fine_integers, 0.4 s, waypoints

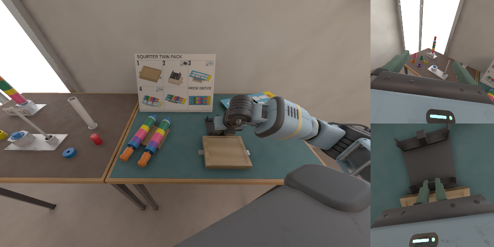R 499 -331 29, 35 -14 -93, -36 -93 1, 16. L 401 495 394, 97 22 -7, 22 -97 -8, 110. Base. Head -22 45. Camera 216 -31 464, 65 -27 -71, -38 -93 0
49884,-33071,2947,29624,-5475,5706,1564,40080,49533,39420,-21532,-1621,-19902,11000,0,0,0,-3896,7897

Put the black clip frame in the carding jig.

49421,-33273,7217,30107,-3648,5820,1075,40069,49546,39425,-21530,-1622,-19904,11000,5,-18,-1,-3893,7897
